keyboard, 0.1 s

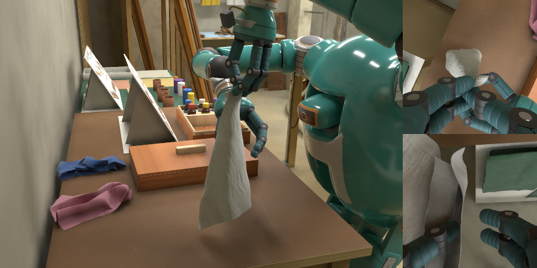R 94 304 742, 18 53 -83, 97 1 22, 20, tips 0 -19 145, 12 18 146, -12 18 147. L 73 170 720, -21 98 -5, -59 -8 80, 0, tips 0 2 145, 12 -4 146, -12 -5 147. Base. Camera 502, 0 34 94, 100 0 0

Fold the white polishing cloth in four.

R> f9
